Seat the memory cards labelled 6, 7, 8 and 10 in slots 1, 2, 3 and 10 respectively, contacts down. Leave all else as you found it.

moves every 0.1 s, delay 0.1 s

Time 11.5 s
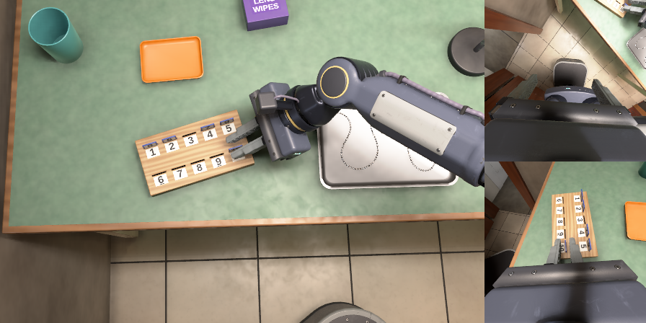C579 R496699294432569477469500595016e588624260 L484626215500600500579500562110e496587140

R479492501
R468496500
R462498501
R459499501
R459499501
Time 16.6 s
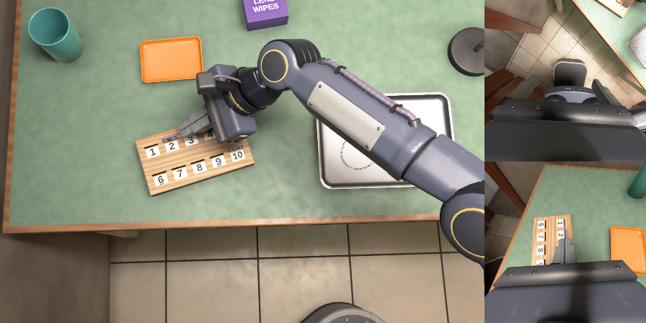C579 R476700301432570478469500595001e570637261 L484626215500600500579500562110e496587140

R501503499
R501502499
R501504499
R500505499
R500506499
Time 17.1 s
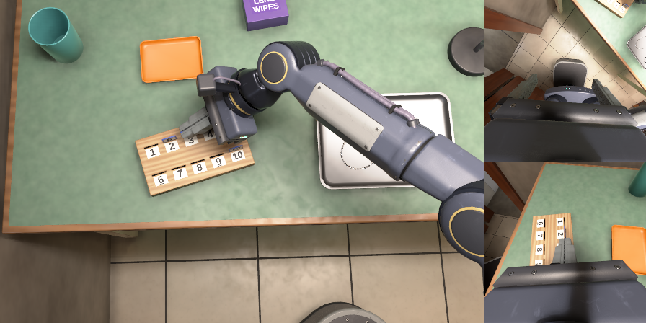C579 R476702301432570478469500595001e570638262 L484626215500600500579500562110e496587140

R500505499
hold
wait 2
R501500499500500500515
hold
hold
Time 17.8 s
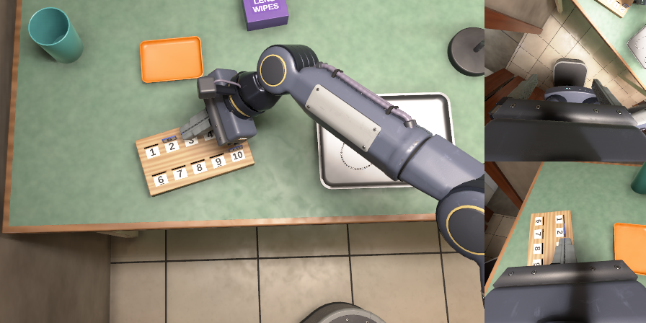C579 R476704301432570478469500595001e570639262 L484626215500600500579500562110e496587140

hold
R500499499
hold
R500496499
R501492499
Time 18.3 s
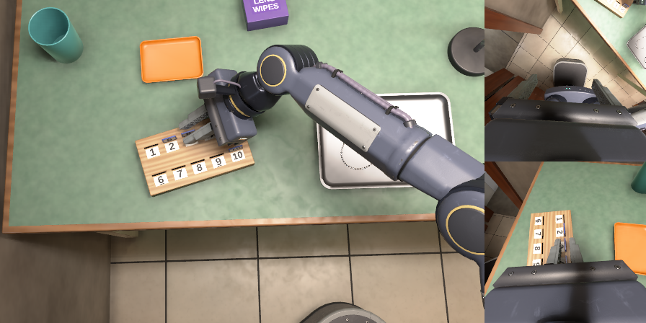C579 R476703301432570478469500595016e570639262 L484626215500600500579500562110e496587140

R500488499
R499484499
R496485498
R491491496
R487498494
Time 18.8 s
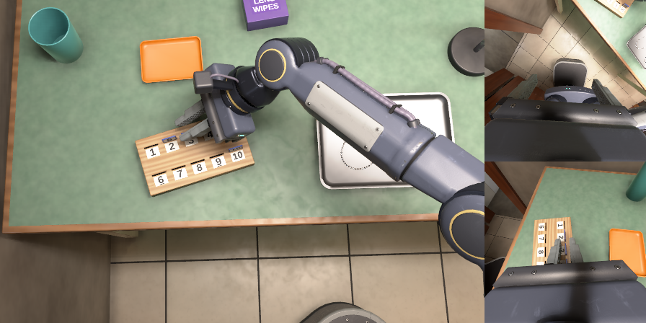C579 R473698300432570478469500595016e569637260 L484626215500600500579500562110e496587140

R485502494
R488503495
hold
hold
hold
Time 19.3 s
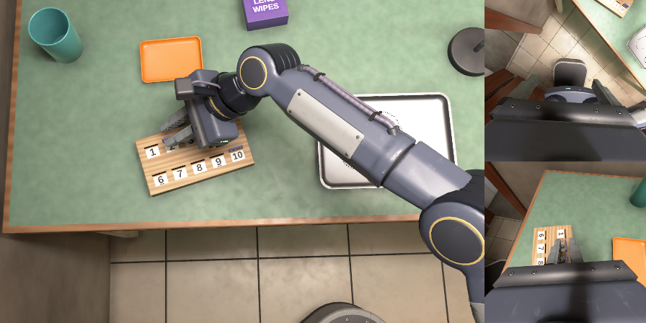C579 R469699299432570478469500595016e565639260 L484626215500600500579500562110e496587140

hold
R498506499
R497511498
R498512498
R500507499
R500504499
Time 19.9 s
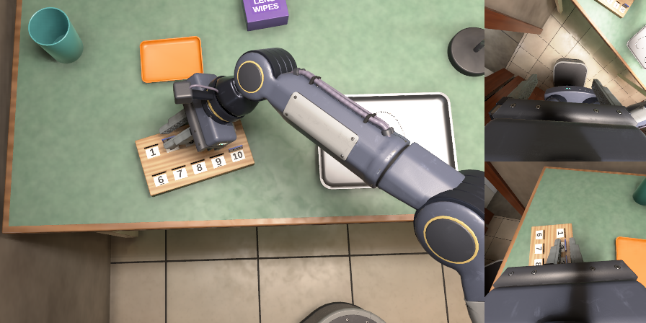C579 R468703299432570478469500595016e564642260 L484626215500600500579500562110e496587140

hold
hold
R501499499500500500484
hold
hold
hold
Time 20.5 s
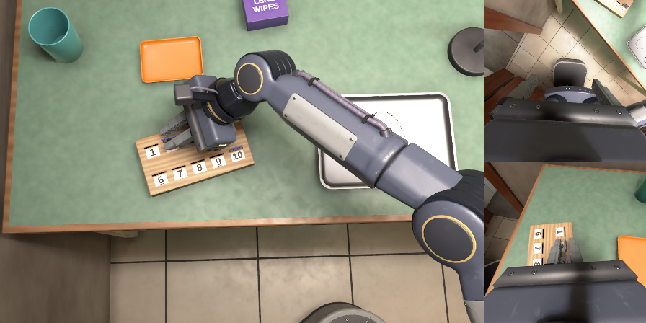C579 R468704298432570478469500595001e564642260 L484626215500600500579500562110e496587140

hold
hold
R501495499
R501491499
R500485499
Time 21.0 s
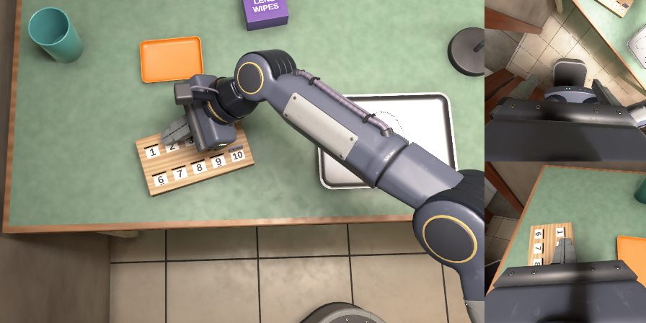C579 R468702298432570478469500595001e564641260 L484626215500600500579500562110e496587140

R500482499
R500481499
R498482498
R492486496
R487492494
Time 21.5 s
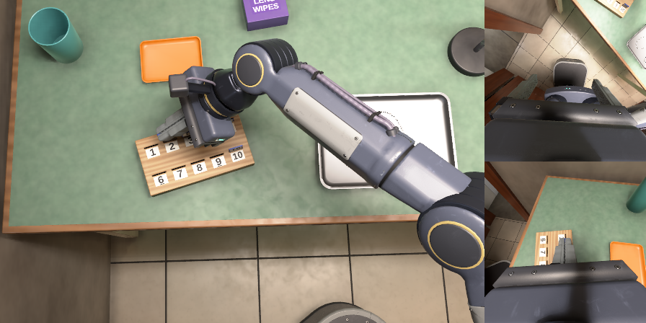C579 R466693298432570478469500595001e563638258 L484626215500600500579500562110e496587140

R484499494
R485503494
R490508495
R496513498
R499513499
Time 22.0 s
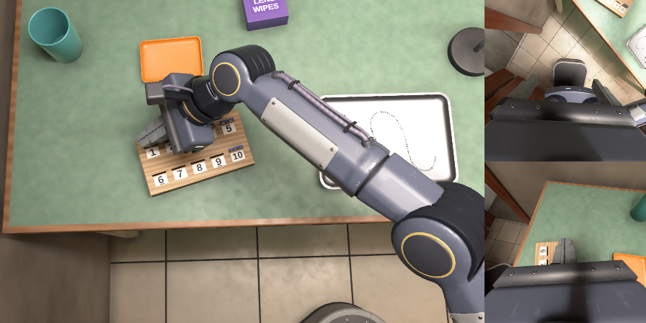C579 R460696296432570478469500595001e557643257 L484626215500600500579500562110e496587140

R500510499
R501504499
R501501499
hold
hold
R501501499
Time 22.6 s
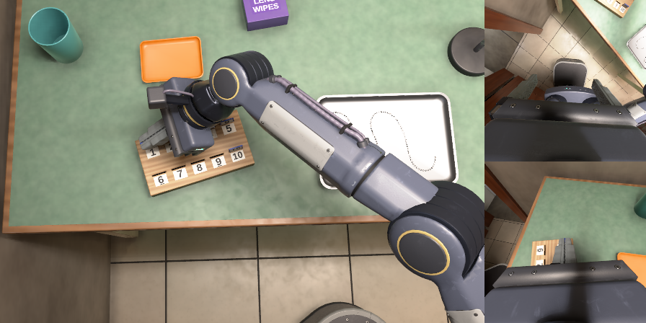C579 R460699296432570478469500595001e557644257 L484626215500600500579500562110e496587140

R501502499
R501503499
R501503499
R501504499
R501506499
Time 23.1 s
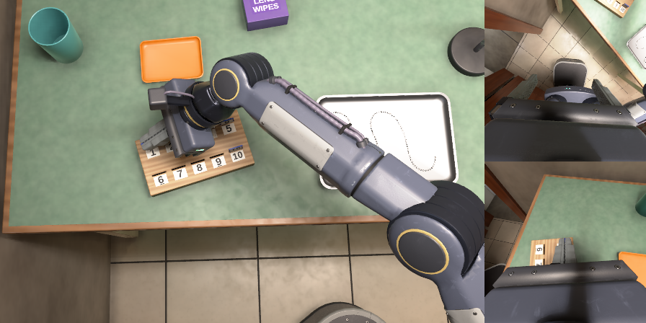C579 R460702296432570478469500595001e557645257 L484626215500600500579500562110e496587140

R500506499
R500505499
hold
hold
R501500499500500500515
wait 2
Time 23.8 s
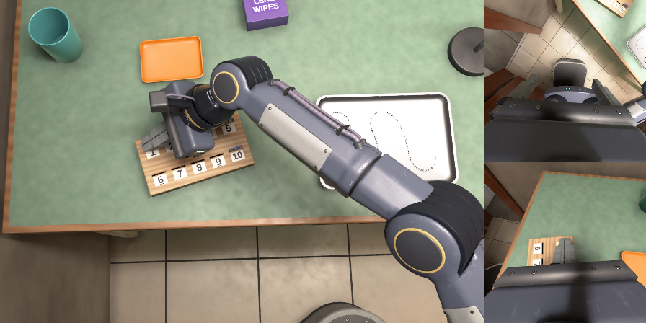C579 R460704296432570478469500595001e557646257 L484626215500600500579500562110e496587140

hold
hold
hold
R501497499
R501494499
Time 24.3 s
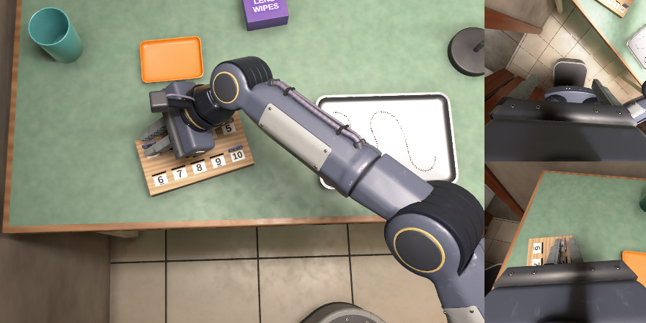C579 R460704296432570478469500595016e557646258 L484626215500600500579500562110e496587140

R501490499
R502486499
R506484500
R517488503
R527493508
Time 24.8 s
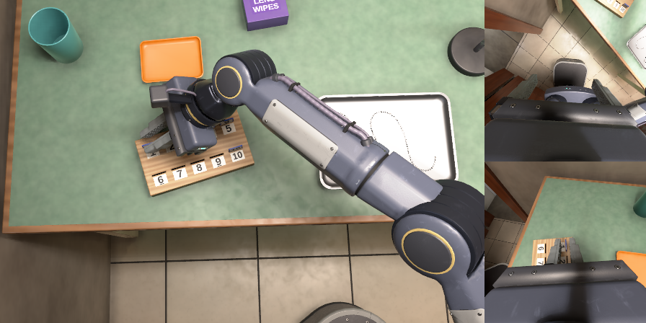C579 R463698297432570478469500595016e560641258 L484626215500600500579500562110e496587140

R534497510e523485507
R537499511
R538501511
R536503510
R525503507
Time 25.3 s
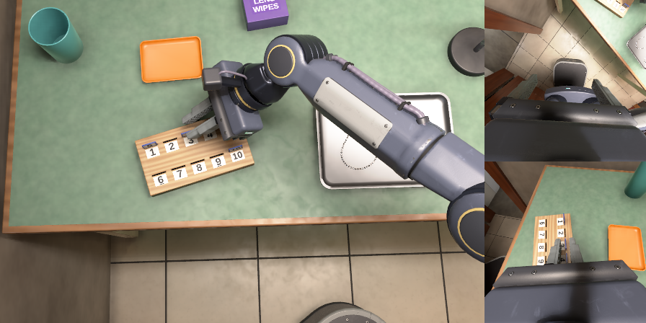C579 R482698303432570478469500595016e574634262 L484626215500600500579500562110e496586140

R514502503
R505500500
hold
hold
hold
R499505498
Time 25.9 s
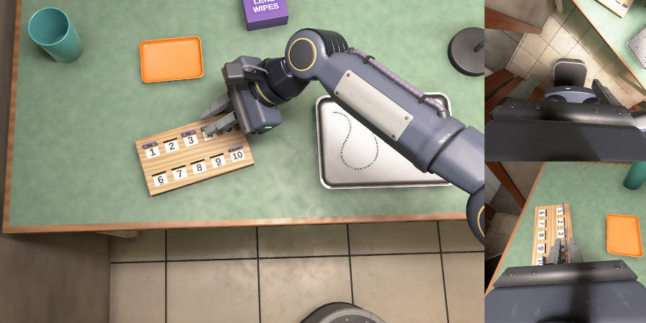C579 R485699304432570478469500595016e576634262 L484626215500600500579500562110e496586140

R497511498
R497512498
R499508499
R501504499
hold
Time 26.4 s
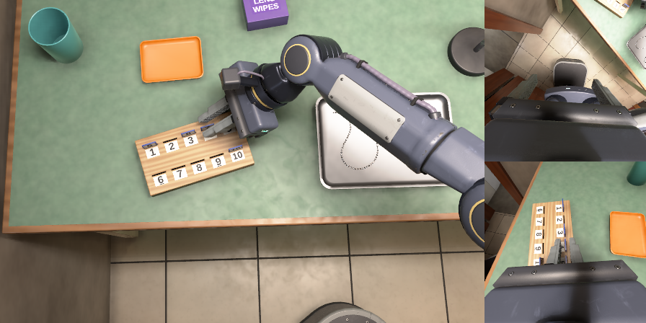C579 R484704304432570478469500595016e576636263 L484626215500600500579500562110e496586140

hold
R500499499500500500484
hold
hold
hold
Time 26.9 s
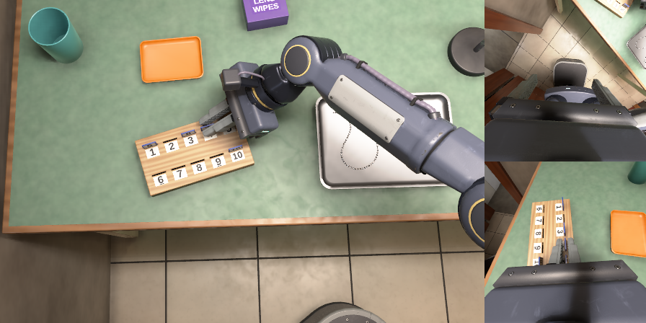C579 R484704304432570478469500595001e576637263 L484626215500600500579500562110e496586140

hold
hold
R500495499
R500491499
R501485499
R501482499
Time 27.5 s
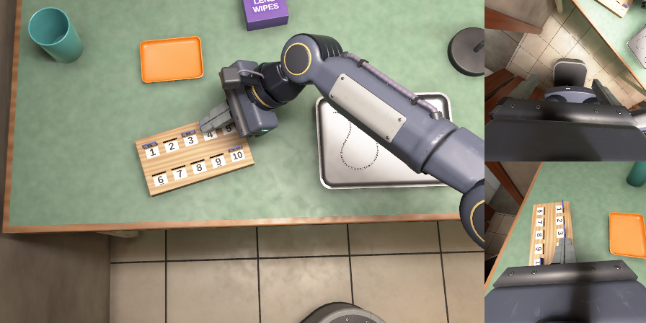C579 R484700304432570478469500595001e576635263 L484626215500600500579500562110e496586140

R499481498
R495482498
R483486494
R472492490
R467499488
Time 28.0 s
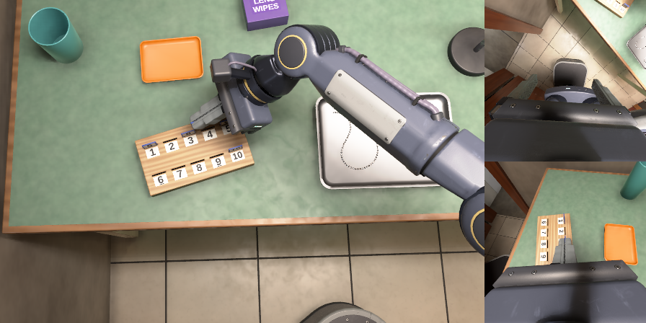C579 R477693302432570478469500595001e571634260 L484626215500600500579500562110e496586140

R470503489
R479509492
R490513496
R498513499
R500509499
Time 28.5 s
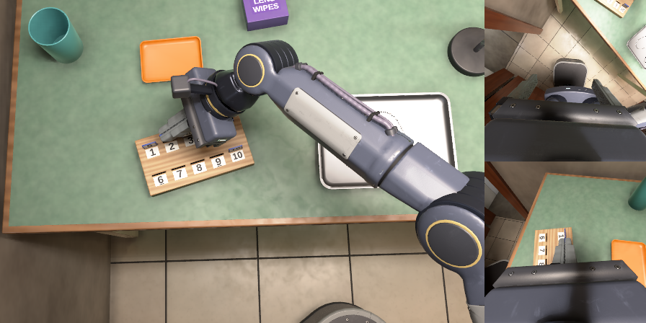C579 R468698299432570478469500595001e564639259 L484626215500600500579500562110e496586140

R501505499
hold
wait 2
R500500499
R500502499
R500503498
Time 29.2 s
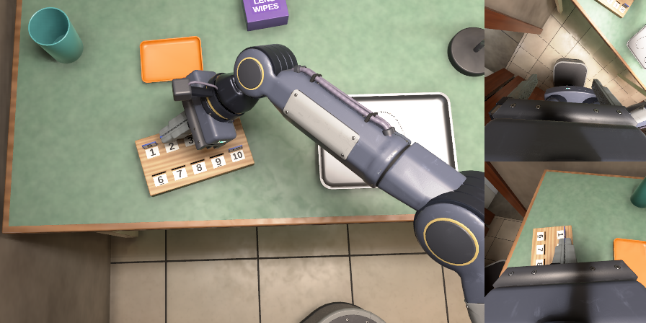C579 R468700299432570478469500595001e564640259 L484626215500600500579500562110e496586140

R501503499
R501504499
R501505499
R501506499
R500505499
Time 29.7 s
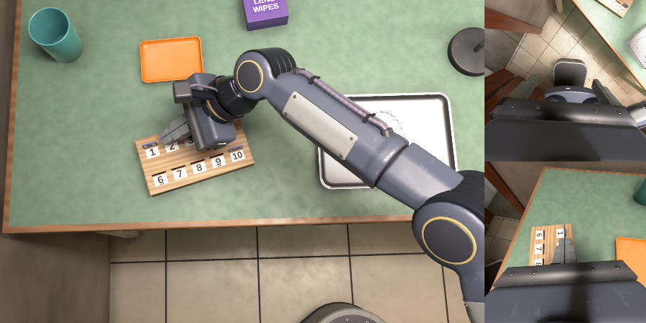C579 R468703299432570478469500595001e564642260 L484626215500600500579500562110e496586140

hold
hold
hold
R501499499500500500515
hold
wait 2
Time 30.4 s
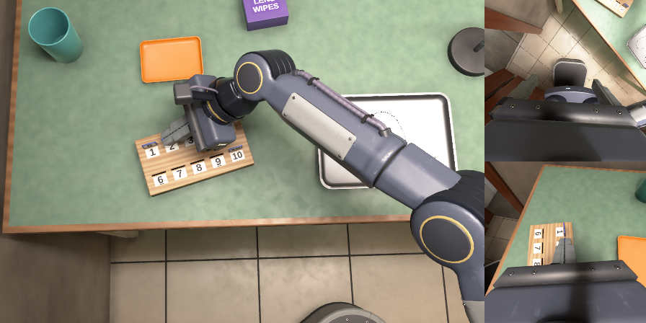C579 R468704299432570478469500595011e563642260 L484626215500600500579500562110e496586140

hold
hold
R500497499
R500492499
R501484498500500500528
R502477497
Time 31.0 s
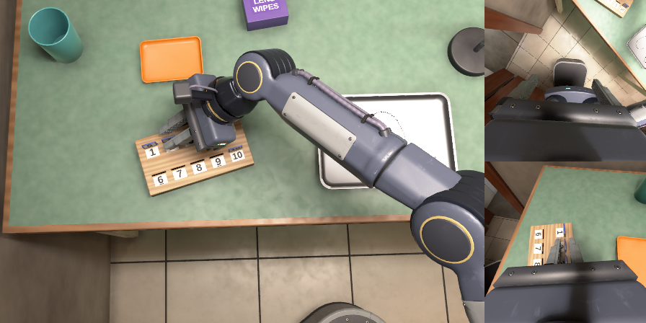C579 R468701298432570478469500595016e564640259 L484626215500600500579500562110e496586140

R504469494500500500540
R508463488500500500540
R512462483500500500540
R513466480500500501540
R511474482500500500540
